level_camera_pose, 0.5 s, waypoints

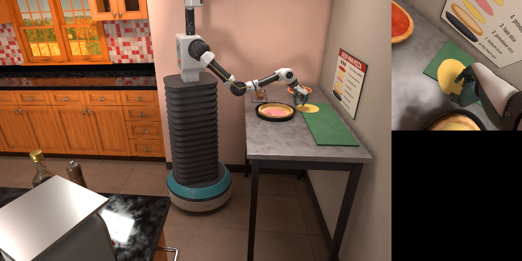R 641 695 1655, -2 100 2, 99 3 -17, 16, tips 15 25 124, 15 68 125, 6 43 74, -10 41 66, -21 39 59. Base. Camera 740, -2 46 89, 100 5 0
R660674664498600502599503483016t500500500i500500500m500500500r500500500l500500500 B500500500

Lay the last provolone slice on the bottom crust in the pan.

R660679664497600501599504484016m500500499r500500499l500500499
